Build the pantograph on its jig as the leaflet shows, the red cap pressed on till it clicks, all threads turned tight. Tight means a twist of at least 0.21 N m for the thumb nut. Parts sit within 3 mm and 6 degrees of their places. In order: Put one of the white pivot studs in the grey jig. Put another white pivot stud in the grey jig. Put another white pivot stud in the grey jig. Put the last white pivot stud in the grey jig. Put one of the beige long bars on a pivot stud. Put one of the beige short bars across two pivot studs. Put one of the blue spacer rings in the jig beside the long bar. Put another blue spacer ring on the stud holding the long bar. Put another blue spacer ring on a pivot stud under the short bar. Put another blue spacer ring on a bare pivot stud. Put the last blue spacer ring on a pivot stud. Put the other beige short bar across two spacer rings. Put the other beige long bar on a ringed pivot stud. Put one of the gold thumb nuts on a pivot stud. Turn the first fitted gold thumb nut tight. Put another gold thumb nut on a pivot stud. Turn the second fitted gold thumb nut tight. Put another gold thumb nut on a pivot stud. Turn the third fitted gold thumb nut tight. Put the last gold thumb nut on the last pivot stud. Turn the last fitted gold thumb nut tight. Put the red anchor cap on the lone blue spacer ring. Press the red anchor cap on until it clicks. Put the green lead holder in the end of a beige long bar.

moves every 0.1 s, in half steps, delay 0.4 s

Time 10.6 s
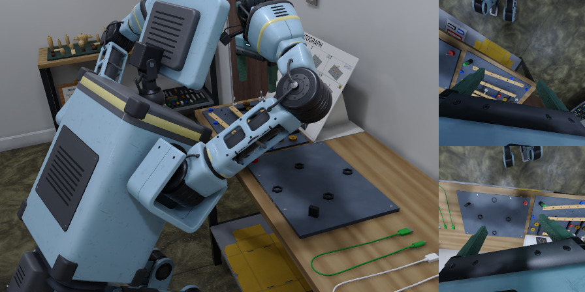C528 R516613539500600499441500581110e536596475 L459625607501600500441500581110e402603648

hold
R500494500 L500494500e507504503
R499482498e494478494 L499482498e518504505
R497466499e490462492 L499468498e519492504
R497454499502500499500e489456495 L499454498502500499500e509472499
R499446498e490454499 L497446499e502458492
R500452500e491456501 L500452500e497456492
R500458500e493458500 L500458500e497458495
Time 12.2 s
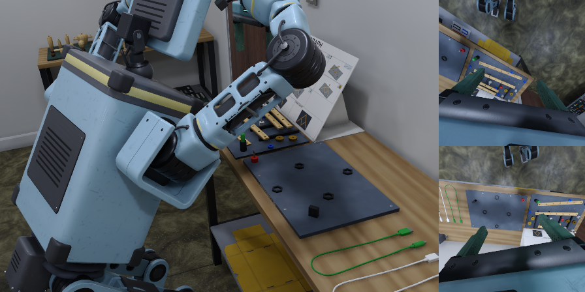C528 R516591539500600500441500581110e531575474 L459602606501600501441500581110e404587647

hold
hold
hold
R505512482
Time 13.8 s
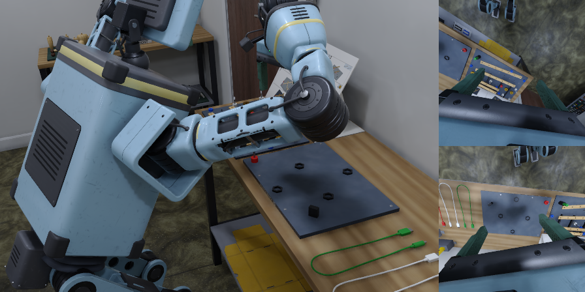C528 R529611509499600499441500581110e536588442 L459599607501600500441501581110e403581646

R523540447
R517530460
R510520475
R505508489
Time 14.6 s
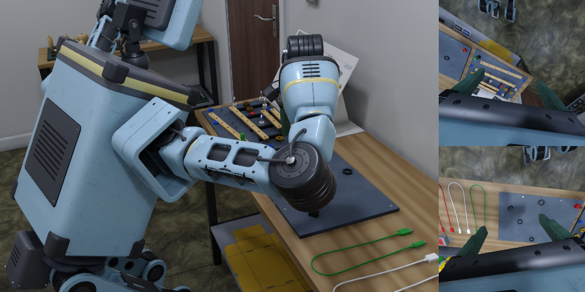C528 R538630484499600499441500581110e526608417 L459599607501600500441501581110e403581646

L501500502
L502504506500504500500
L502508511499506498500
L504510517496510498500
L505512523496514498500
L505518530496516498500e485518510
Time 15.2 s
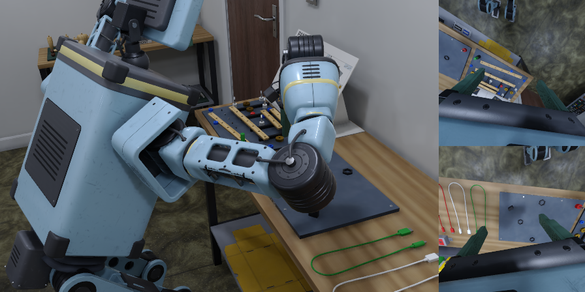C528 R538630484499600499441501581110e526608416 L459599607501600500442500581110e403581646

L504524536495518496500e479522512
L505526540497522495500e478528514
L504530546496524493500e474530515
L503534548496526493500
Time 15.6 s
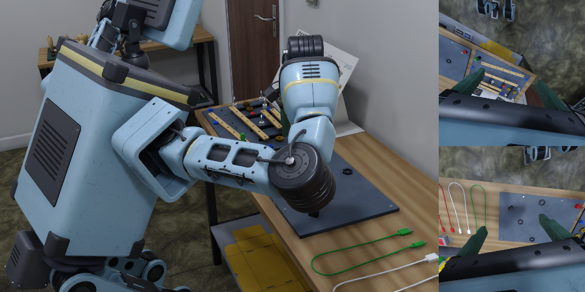C528 R538630484499600499441501581110e526608417 L460601611502600498449503586110e402584648

L499540553497528495500
L497542557498530494500
L493546562500530493500
L490550564500532493500e458534509
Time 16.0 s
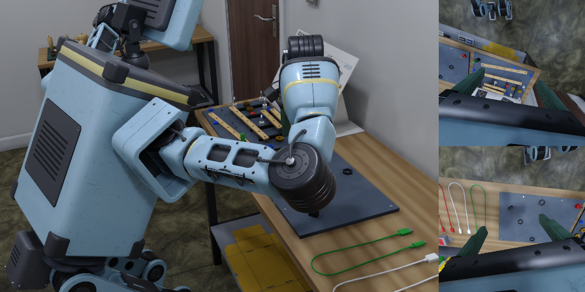C528 R539630484500600499441500581110e526608417 L461607620506600493465508593110e397590651

L485554565501534494500
L478556565504534495500
L472558564504534495500
L468558564505534497500
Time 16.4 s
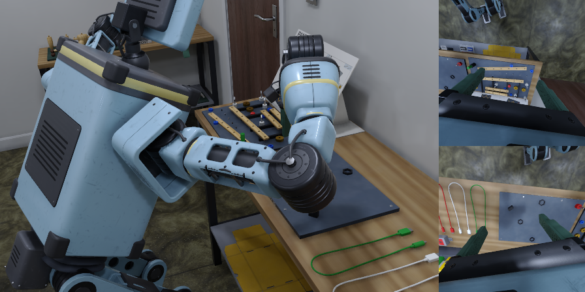C528 R539630484499600499441500581110e526608417 L461617633509599491487510599110e391599654

L464556562506534498500
L460556560506532498500
L458556556507532500500
L454552554508532502500
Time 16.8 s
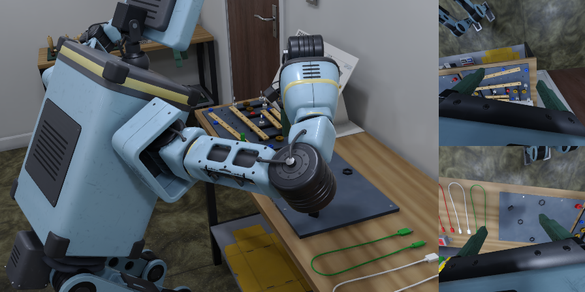C528 R539630484499600499441500581110e526608417 L456629648510599490513508599110e381607655

L453548548507530503500
L452546544507528503500
L453542538507526503500
L455536534506524506500
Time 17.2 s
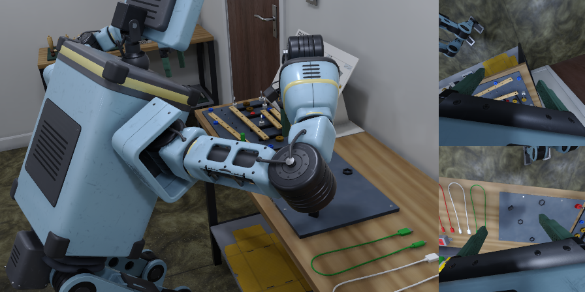C528 R538630484499600499441500581110e526608417 L447642661508599493537503593110e371613654

L459532529504522507500
L463526524503518505500
L468522521504516502500
L475516516504512502500
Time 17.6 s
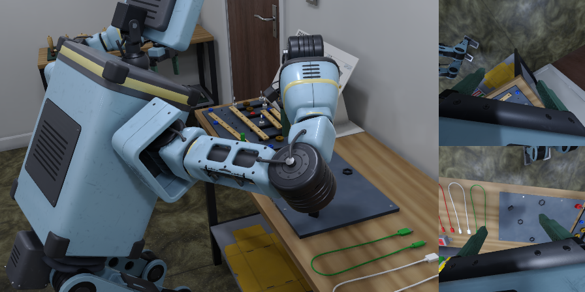C528 R538630484499600499441500581110e526608417 L437651670505600497555500583110e362616652

L482510509502508503500
L489506505
L495504503501502502500
hold
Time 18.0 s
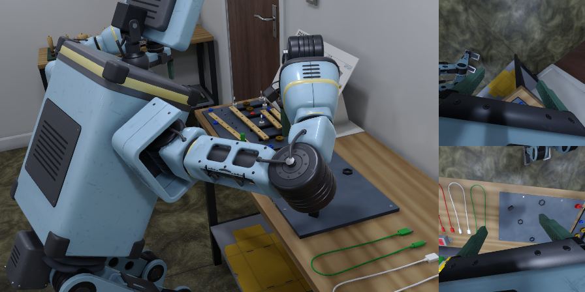C528 R538630484499600499441500581110e526608417 L429657675502600499566500575110e357617650

hold
hold
B500499495
B499498485
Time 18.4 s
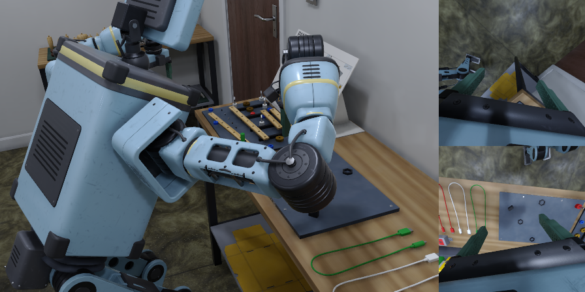C528 R538630484499600499441501581110e526608417 L427658677500600500568500573110e356617649

B498497471
B497496459
B497495448
B496494440
B496493432
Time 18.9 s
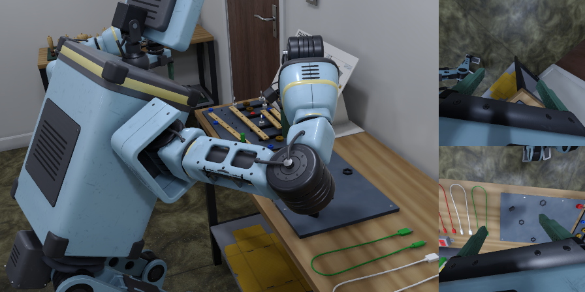C528 R538630482499600499442501582110e524608414 L431658676500600500570500572110e358617650

B495493427
B495493425
B495492425
B496492427
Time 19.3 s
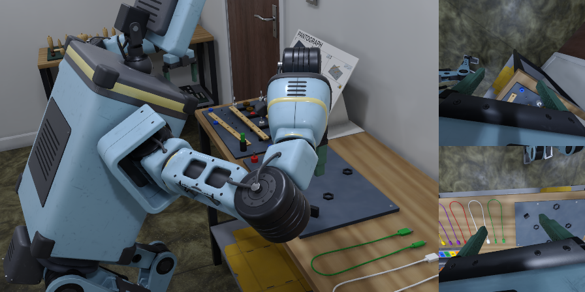C528 R532630460499600499455501589110e509608396 L455658669500600500579500561110e380617654

B496493431
B496494437
B496495446
B497496456
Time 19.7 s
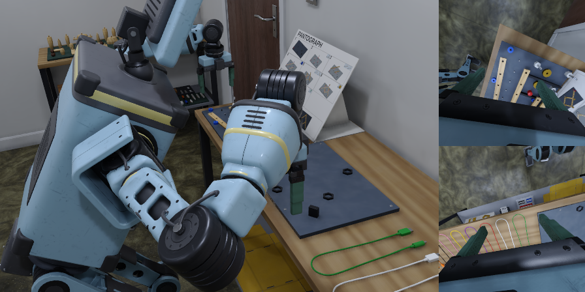C528 R518630430499600499476500597110e480608373 L489658651500600500591500541110e413617653

L500500500 B498497468
B499498480
hold
hold
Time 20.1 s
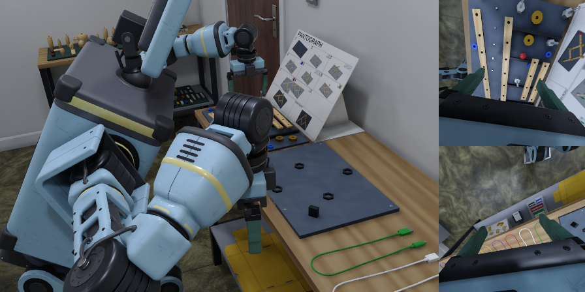C528 R501630408499600500496500600110e453608359 L515658630500600500597500523110e440617647

L500504500500500500461 B500500500
L502518496
L502532492500500500460
L501542490500500500460
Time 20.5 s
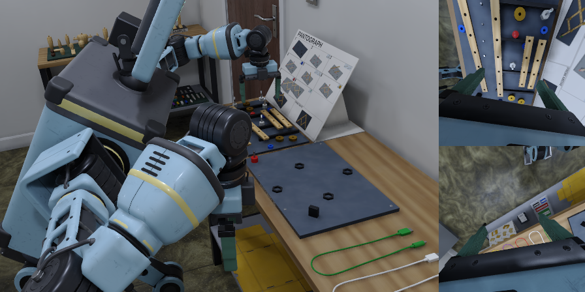C528 R493630401499600500502500600110e442608355 L523658621500600501599500516110e450617643

L502546492500500500460
L501536494499500498468
L501524497
L500512500500500500500
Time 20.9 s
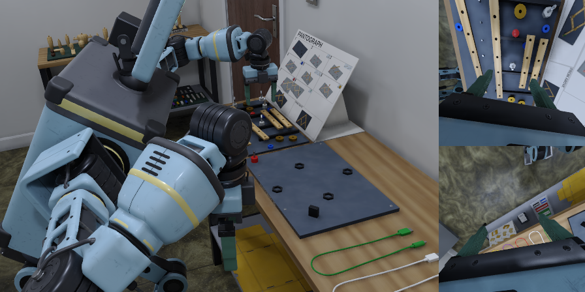C528 R494630401499600500502501600110e442608355 L523662620500600501599500516072e450618643

hold
hold
hold
hold
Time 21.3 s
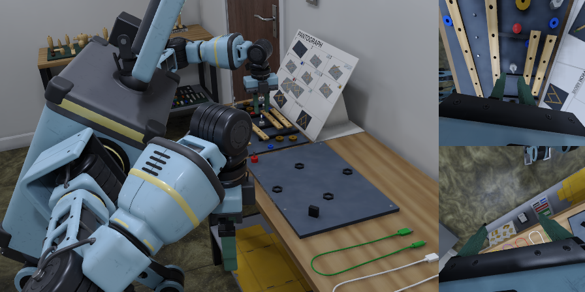C528 R494630401499600500502501600110e442608355 L523670619500600500599500516025e449619644

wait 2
L502516506
L500534512
L500544512
L500542507500498500500
L499532503
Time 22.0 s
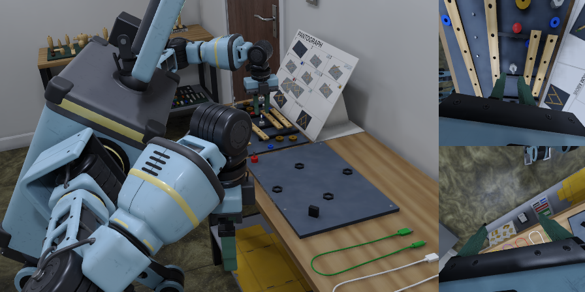C528 R493630401499600500502501600110e442608355 L524670619500600500599500516025e450619643

L500522500
hold
hold
L500500500500500500475
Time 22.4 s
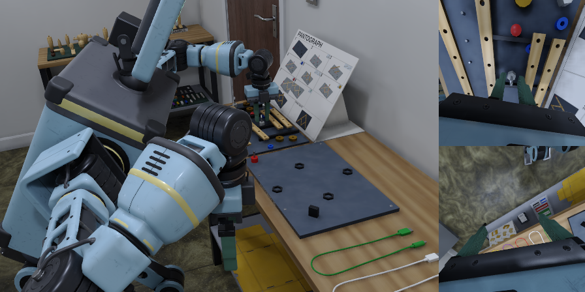C528 R494630401499600500502501600110e442608355 L524679621500600500599500517025e449621644

hold
hold
hold
L499496498
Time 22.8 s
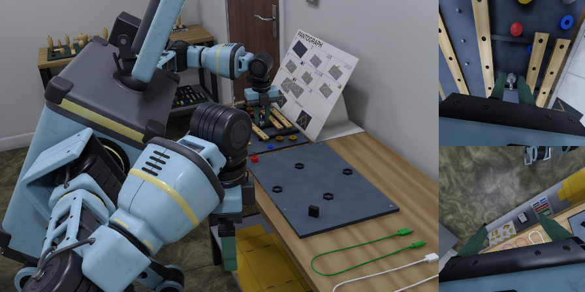C528 R493630401499600500502501600110e442608355 L524681621500600500599500517025e449621644

L499474498
L500450500
L500432493
L503424479500496500500
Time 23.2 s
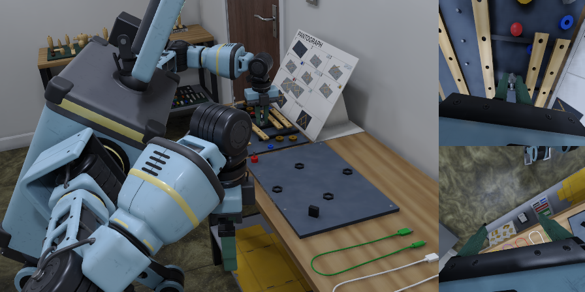C528 R493630401499600500502501600110e442608355 L524681621500600500599500517016e449621644

L504440447500490500500
L503466417500486500500e537492490
L503486400500482500500
L506496396500480500500
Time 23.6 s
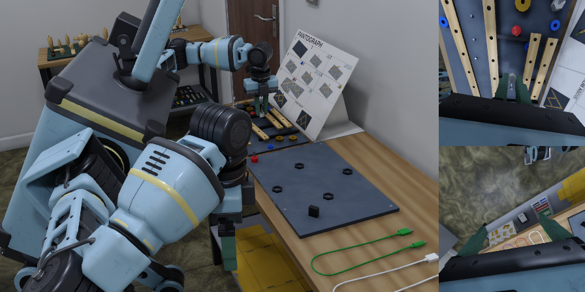C528 R493630401499600499502501600110e442608355 L524670620500600500598500518016e449620644

L505502394500482500500
L503500392500482500500
L503500392498480501500e568500465
L505500394498480501500e571498458
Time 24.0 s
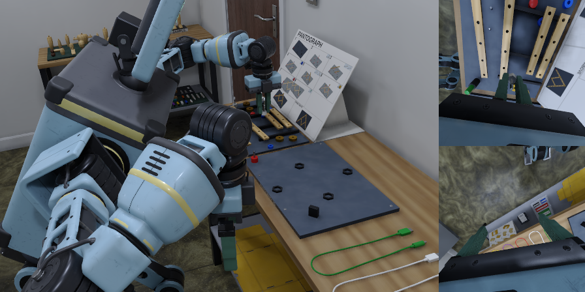C528 R493630401499600499502501600110e442608355 L524663602501600501596499529016e456618642

L505500394500480500500e572498453
L503500392499480498500
L503500392499480498500
L503500395500480500500
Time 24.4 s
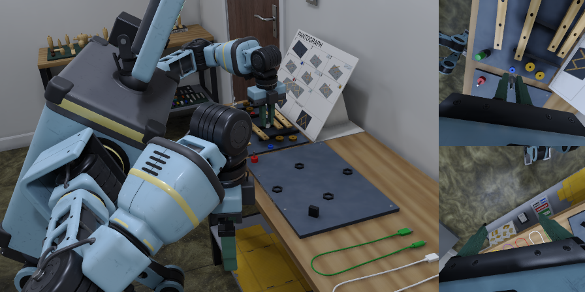C528 R493630401499600499502501600110e442608355 L525663578500600500591500542016e470619635

L505500394500480500500
L505500394500480500500e562496423
L505500394499482498500e557496419
L504500397499482498500e550496419
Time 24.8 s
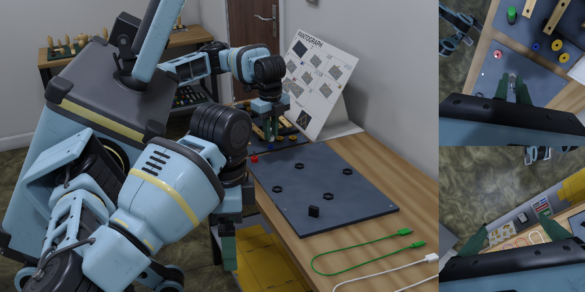C528 R493630401499600499502501600110e442608355 L525663555500600500583500555016e486620624

L502504408500484500500e542498422
L503506424500486500500
L502510448499490498500
L502512470499494498500
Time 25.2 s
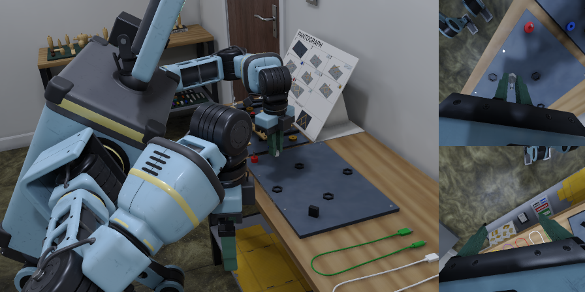C528 R493630401499600499502501600110e442608355 L526663531500600500574500567016e500619607

L501510487
L499504496
hold
hold
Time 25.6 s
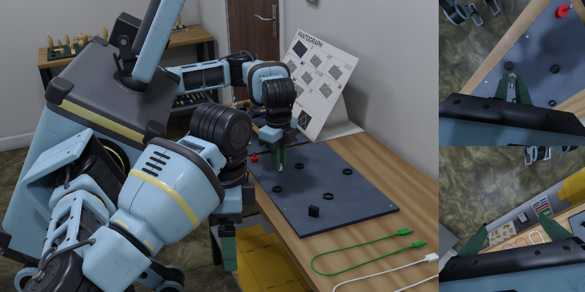C528 R494630401499600499502501600110e442609355 L526664517500600501568499573016e507620592

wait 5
L497518502
L495536503498500501500
L492546503
L492544503497500499500
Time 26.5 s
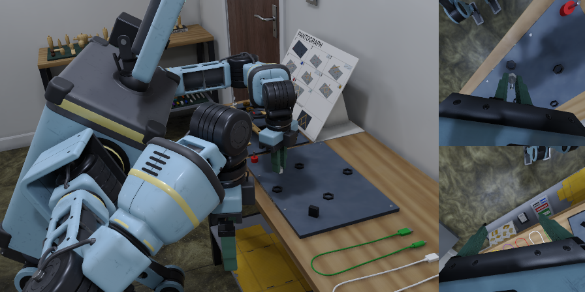C528 R493630401499600500502501600110e442609355 L526665516500600500567500574016e508620591

L496538501
L498530501
L500522500
L500514500
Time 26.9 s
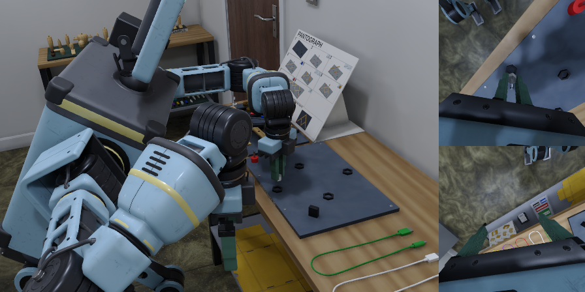C528 R494630401499600500502501600110e442609355 L525673516500600499567501574016e507624592

L500510500
L500508500
hold
hold
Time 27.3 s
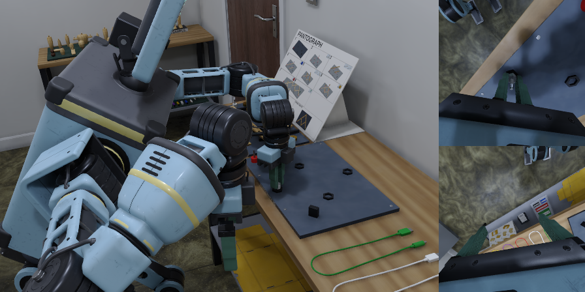C528 R494630401499600500502501600110e442609355 L525679516500600499567501574016e506628593

hold
L500502500502500499510
L500502500502500499509
L500500500500500500500
hold
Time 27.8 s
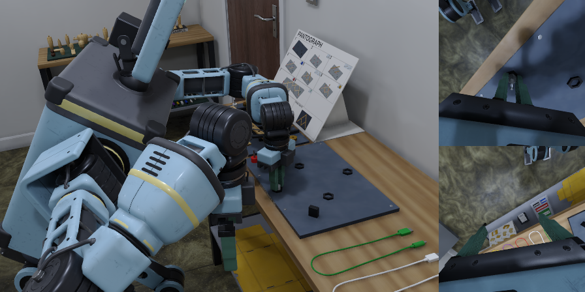C528 R493630401499600500502501600110e442609355 L525680516500600498567501574016e506629593

L500486500e501486502
L500462500
L500442507
L497432521500496500500
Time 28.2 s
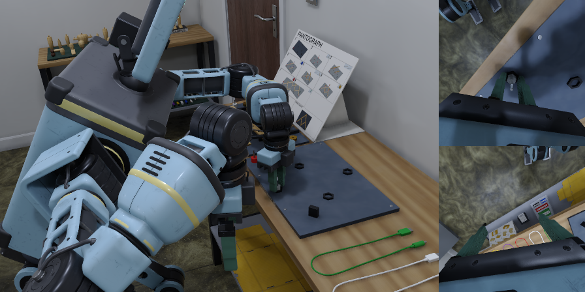C528 R494630401499600500502501600110e442609355 L525680516500600499567501574025e506629593

L492442546500492500500
L487466575500488500500
L484486596500484500500e453490586
L482496603501482502500e444494589
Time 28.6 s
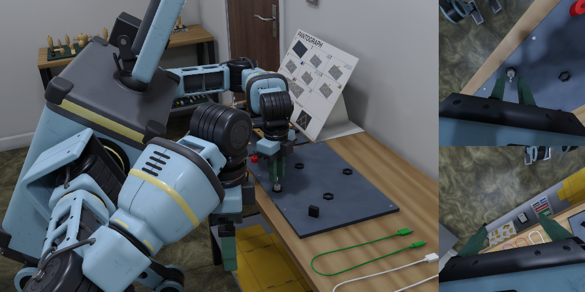C528 R494630401499600500502500600110e442608355 L525671518500600499567501574025e507625593

L482500603501482502500e438498584
L482502603500484500500e430500582
L483500605500484500500e421498580
L483498605501482502500e419496573
